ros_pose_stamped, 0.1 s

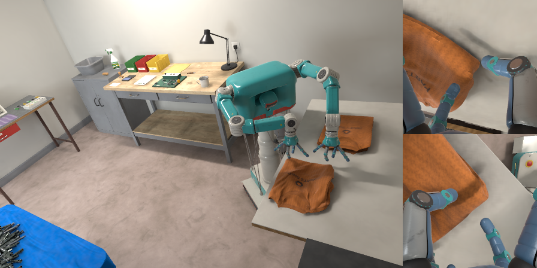R 500 -67 877, 10 -11 -99, -65 74 -15, 45, tips 0 -29 124, 96 0 108, 0 29 123, -93 0 111. L 632 94 873, 22 -22 -95, -39 88 -29, 43, tips 0 28 123, 96 0 108, 0 -28 123, -96 0 108. Base. Camera 1715 -680 2000, -84 10 -54, 26 94 -23
right_pose: {position: {x: 0.5003, y: -0.0673, z: 0.8765}, orientation: {x: -0.351, y: 0.933, z: -0.069, w: 0.029}}
right_gripper: {position: 0.0451}
right_thumb: {thumb_x: 0.0000, thumb_y: -0.0292, thumb_z: 0.1236}
right_index: {index_x: 0.0961, index_y: 0.0000, index_z: 0.1085}
right_middle: {middle_x: 0.0000, middle_y: 0.0293, middle_z: 0.1231}
right_ring: {ring_x: -0.0931, ring_y: 0.0000, ring_z: 0.1113}
left_pose: {position: {x: 0.6319, y: 0.0944, z: 0.8726}, orientation: {x: -0.211, y: 0.965, z: -0.130, w: 0.085}}
left_gripper: {position: 0.0429}
left_thumb: {thumb_x: 0.0000, thumb_y: 0.0282, thumb_z: 0.1230}
left_index: {index_x: 0.0961, index_y: 0.0000, index_z: 0.1082}
left_middle: {middle_x: 0.0000, middle_y: -0.0281, middle_z: 0.1234}
left_ring: {ring_x: -0.0961, ring_y: 0.0000, ring_z: 0.1084}
base: {forward: 0.0000, left: 0.0000, turn_left: 0.000}

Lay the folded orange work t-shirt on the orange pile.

right_pose: {position: {x: 0.4965, y: -0.0607, z: 0.8675}, orientation: {x: -0.362, y: 0.926, z: -0.096, w: 0.041}}
right_gripper: {position: 0.0448}
right_index: {index_x: 0.0957, index_y: 0.0000, index_z: 0.1087}
right_middle: {middle_x: 0.0000, middle_y: 0.0294, middle_z: 0.1231}
right_ring: {ring_x: -0.0964, ring_y: 0.0000, ring_z: 0.1081}
left_pose: {position: {x: 0.6406, y: 0.0878, z: 0.8615}, orientation: {x: -0.222, y: 0.963, z: -0.128, w: 0.082}}
left_gripper: {position: 0.0431}
left_thumb: {thumb_x: 0.0000, thumb_y: 0.0285, thumb_z: 0.1233}
left_index: {index_x: 0.0958, index_y: 0.0000, index_z: 0.1084}
left_middle: {middle_x: 0.0000, middle_y: -0.0282, middle_z: 0.1234}
left_ring: {ring_x: -0.0960, ring_y: 0.0000, ring_z: 0.1085}
base: {forward: 0.0002, left: 0.0000, turn_left: 0.000}
